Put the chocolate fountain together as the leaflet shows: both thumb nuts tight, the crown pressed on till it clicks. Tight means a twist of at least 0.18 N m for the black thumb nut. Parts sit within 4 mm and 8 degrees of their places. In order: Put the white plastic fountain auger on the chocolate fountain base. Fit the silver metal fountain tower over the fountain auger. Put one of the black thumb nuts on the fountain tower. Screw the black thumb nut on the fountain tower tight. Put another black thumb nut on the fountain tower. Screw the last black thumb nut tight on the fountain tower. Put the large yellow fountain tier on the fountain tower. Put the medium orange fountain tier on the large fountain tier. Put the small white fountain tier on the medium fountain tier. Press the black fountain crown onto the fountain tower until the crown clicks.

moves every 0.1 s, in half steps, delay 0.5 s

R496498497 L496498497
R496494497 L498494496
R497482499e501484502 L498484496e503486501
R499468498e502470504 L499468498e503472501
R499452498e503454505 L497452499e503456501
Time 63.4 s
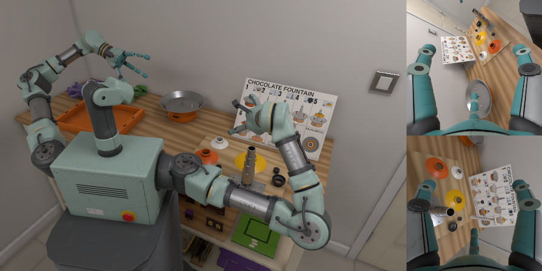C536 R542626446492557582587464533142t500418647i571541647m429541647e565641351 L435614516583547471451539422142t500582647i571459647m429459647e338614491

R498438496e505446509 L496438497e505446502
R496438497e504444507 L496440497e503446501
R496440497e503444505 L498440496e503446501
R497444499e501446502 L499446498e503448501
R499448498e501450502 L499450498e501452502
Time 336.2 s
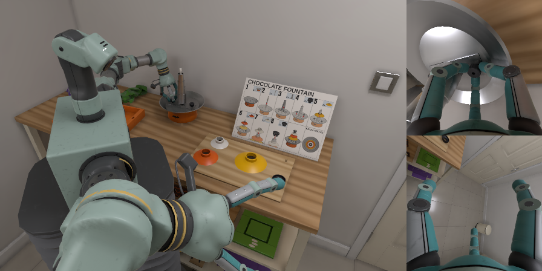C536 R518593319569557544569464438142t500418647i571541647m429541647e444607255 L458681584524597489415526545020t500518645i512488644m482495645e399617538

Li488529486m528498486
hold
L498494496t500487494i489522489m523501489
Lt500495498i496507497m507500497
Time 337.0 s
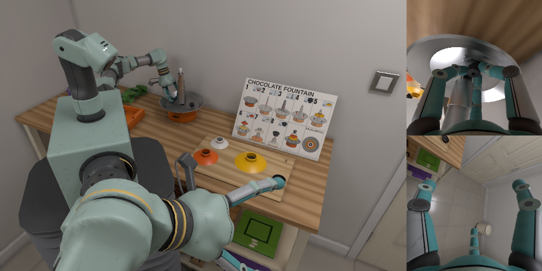C536 R518593319569557544569464438142t500418647i571541647m429541647e444607255 L458681585524597489452521585020t500518645i510484644m482499645e399618538

Lm499498500
Lt500500499
Lt500499500i501500500
Lt500501501i505502501m499495501
Lt500503502i507504502m499493501
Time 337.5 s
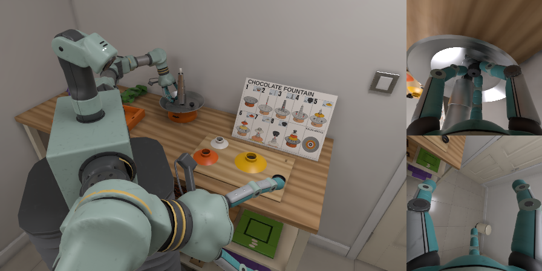C536 R518593319569557544569464438142t500418647i571541647m429541647e444607255 L458681585524596489452521585027t500522645i512482644m479498645e399618538

L496488497500498500500t500504501i507504502m499493501
L493478499498494501500t500503501i505503502m499495501
L491472500496484502500i503502501m500497501
L494474501493472504500i502501500
L494476501491464505500m500499500
L496478500491462505500i501500500m500499500
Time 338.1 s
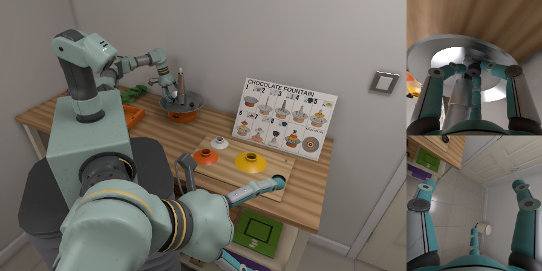C536 R518593319569557544569464438142t500418647i571541647m429541647e444607255 L458681585524596489453521585031t500523646i518484645m478492646e399618538

L493478499490462503500
L493476499490464503500
L489462501494474501500
L484442504
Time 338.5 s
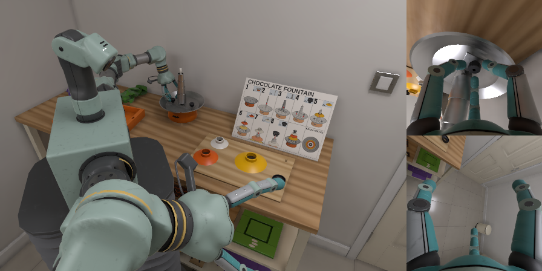C536 R518593319569557544569464438142t500418647i571541647m429541647e444607255 L457677585524597489443523579035t500526647i522487647m478488647e398616538

L477412508504502500500
L471390509510512497500
L465374510516520496500
L463366511521526493500e474462494
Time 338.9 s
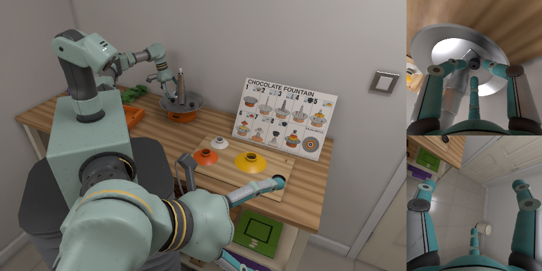C536 R518593319569557544569464438142t500418647i571541647m429541647e444607255 L457674585524596489427526563036t500526647i522487647m478487647e397614538

L463362511524530494500
L465364510526532493500
L471376505524530494500
L475390500519526494500e524516507
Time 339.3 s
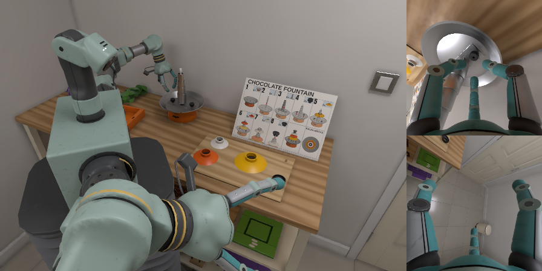C536 R518593319569557544569464438142t500418647i571541647m429541647e444607255 L453659587525597492427524564036t500526647i522487647m478487647e394608537

L485402490519524494500
L508414466522524495500
L535432435524528494500e461474492
L554466416524528494500e438464482
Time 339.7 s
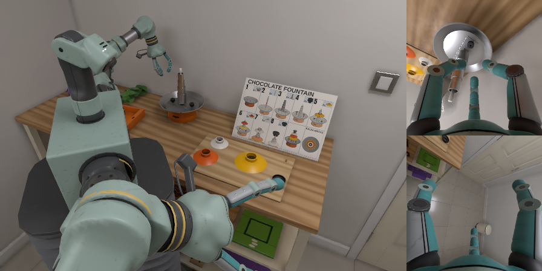C536 R518593319569557544569464438142t500418647i571541647m429541647e444607255 L447636590528596501441517579036t500526647i522487647m478487647e392605537

L560496410521526493500
L551514426515522494500
L532514455509514495500
L514508481
